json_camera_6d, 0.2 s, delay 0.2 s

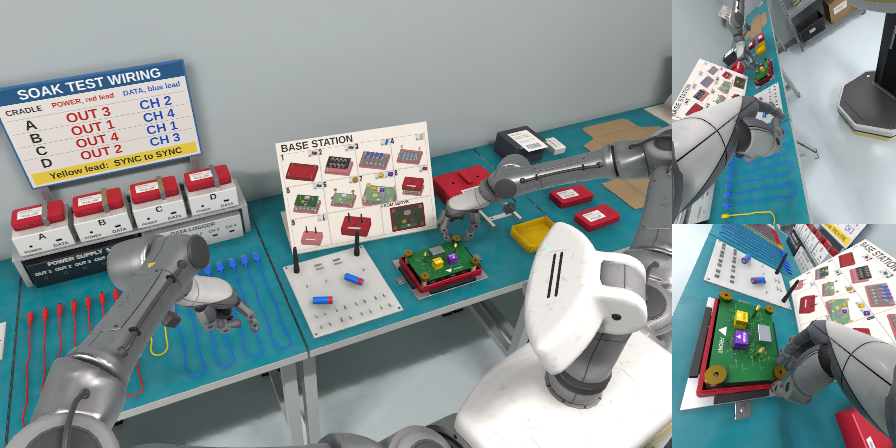R 323 34 1417, 3 77 64, -98 -10 16, 26, tips 15 29 134, 25 71 135, 6 71 135, -11 46 61. L -213 202 954, -11 81 58, -80 28 -53, 0, tips 27 -85 102, 31 -119 131, 6 -44 70, -11 -41 63. Base. Camera 998, -1 -76 -65
{"right": {"position": [0.323, 0.034, 1.417], "rotation": [-0.188, 0.633, -0.751, -0.982, -0.096, 0.165], "gripper": 0.026, "thumb": [0.015, 0.029, 0.134], "index": [0.025, 0.071, 0.135], "middle": [0.006, 0.071, 0.135], "ring": [-0.011, 0.046, 0.061]}, "left": {"position": [-0.213, 0.202, 0.954], "rotation": [0.592, 0.522, -0.614, -0.799, 0.277, -0.534], "gripper": 0.000, "thumb": [0.027, -0.085, 0.102], "index": [0.031, -0.119, 0.131], "middle": [0.006, -0.044, 0.070], "ring": [-0.011, -0.041, 0.063]}, "base": [0.000, 0.000, 0.000]}

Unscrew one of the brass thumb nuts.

{"right": {"position": [0.321, 0.035, 1.415], "rotation": [-0.595, 0.525, -0.609, -0.804, -0.370, 0.466], "gripper": 0.026, "thumb": [0.015, 0.029, 0.134], "index": [0.026, 0.071, 0.135], "middle": [0.006, 0.071, 0.135], "ring": [-0.011, 0.044, 0.070]}, "left": {"position": [-0.213, 0.202, 0.954], "rotation": [0.592, 0.522, -0.614, -0.799, 0.276, -0.535], "gripper": 0.000, "thumb": [0.027, -0.085, 0.103], "index": [0.031, -0.119, 0.131], "middle": [0.006, -0.043, 0.070], "ring": [-0.010, -0.040, 0.064]}, "base": [0.000, 0.000, 0.000]}
